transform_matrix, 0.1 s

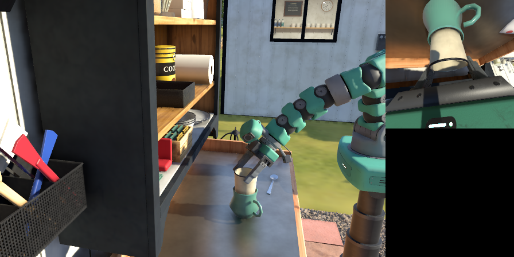R 524 396 149, 58 33 -74, -50 87 -1, 73. Camera 461 1366 613, 22 -93 -31, -97 -23 0
matrix: -0.642 -0.499 0.583 0.524 -0.374 0.867 0.330 0.396 -0.670 -0.007 -0.743 0.149; gripper: 0.073

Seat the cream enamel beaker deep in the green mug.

matrix: -0.604 -0.578 0.549 0.525 -0.433 0.816 0.383 0.395 -0.669 -0.007 -0.743 0.147; gripper: 0.064
